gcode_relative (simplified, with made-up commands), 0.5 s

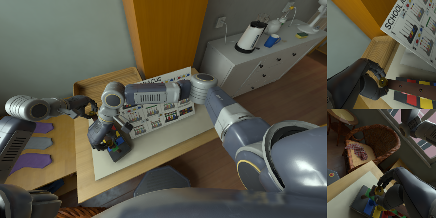R 295 180 191, 0 0 -100, -49 87 0, 25, tips 15 27 124, 24 67 125, 6 67 125, -10 40 66, -21 39 59. L 459 269 191, 0 0 -100, -91 42 0, 24, tips 15 -27 125, 24 -66 126, 7 -67 125, -10 -40 66, -21 -39 60. Base. Head -11 57. Camera 102 -12 689, 53 -11 -84, -20 -98 0

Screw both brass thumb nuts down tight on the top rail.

T1 G91 G1 X-1.3 Y-0.4 Z-0.8 A-0.2 B-0.3 C-29.9 S7.0
T1 M100 (thumb) 0.3 7.8 -2.0
T1 M100 (index) -0.8 -4.1 -0.7
T1 M100 (middle) 0.1 -3.9 -1.6
T1 M100 (ring) 0.0 -0.1 -1.4
T1 M100 (little) -0.1 0.0 -1.0
T2 G91 G1 X-0.2 Y-0.1 Z-1.3 A-0.1 B0.2 C-30.0 S4.8
T2 M100 (thumb) 1.8 -19.1 -6.3
T2 M100 (index) -1.7 9.8 -2.6
T2 M100 (middle) -1.0 9.2 -3.1
T2 M100 (ring) 0.0 0.0 -3.1
T2 M100 (little) 1.1 0.1 -2.9
